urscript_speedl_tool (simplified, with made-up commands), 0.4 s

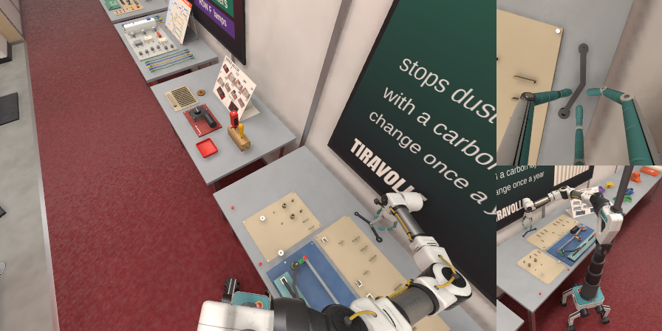R 664 1153 387, -1 100 -1, 96 1 29, 35, tips 0 -24 200, 21 12 199, -20 12 200. Base. Camera 1180, -1 83 55, 100 1 0

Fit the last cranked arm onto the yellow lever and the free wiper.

speedl(in_tool([0.001, 0.001, 0.001, -0.01, 0.00, 0.01]), a=5)
rq_move(203)
set_thumb([0.000, 0.000, 0.000])
set_index([0.000, 0.000, 0.000])
set_middle([0.000, 0.000, 0.000])
set_base([0.000, 0.000, 0.000])
